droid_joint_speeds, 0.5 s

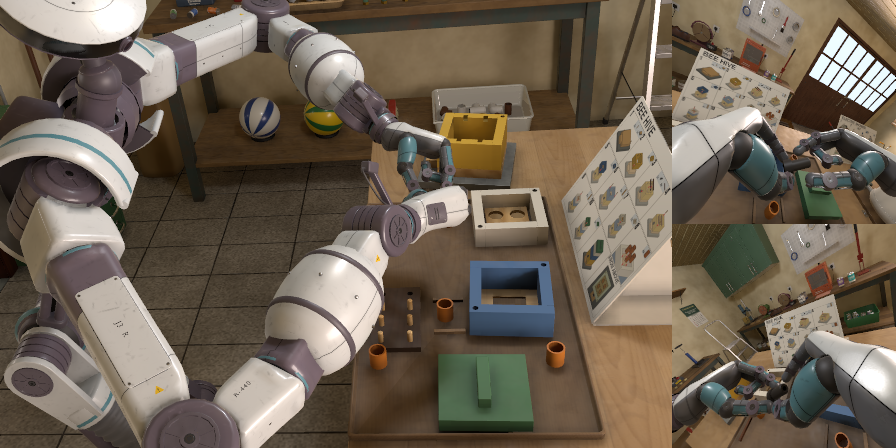R joints 77 60 -60 124 59 -33 88, 660 -49 258, 0 87 -50, 100 0 0, 20, tips 21 30 153, 22 86 155, 9 55 84. L joints 104 57 -94 124 38 -25 119, 662 -1 243, 0 -86 -51, -100 0 0, 9, tips 21 -36 153, 24 -76 155, 9 -56 79. Torso joints 487. Base. Camera 516 -1236 1054, -3 82 -57, 99 -4 -10

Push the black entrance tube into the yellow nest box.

[0.05, 0.10, 0.00, 0.00, 0.17, 0.04, -0.11, 0.83, 0.000, 0.000, 0.000, 0.000, 0.002, 0.000, 0.000, 0.000, 0.009, 0.00, 0.00, 0.00, 0.00, 0.00, 0.00, 0.00, 1.00, 0.000, 0.000, 0.000, 0.000, 0.000, 0.000, 0.000, 0.000, 0.000, 0.000, 0.000, 0.000, 0.000]
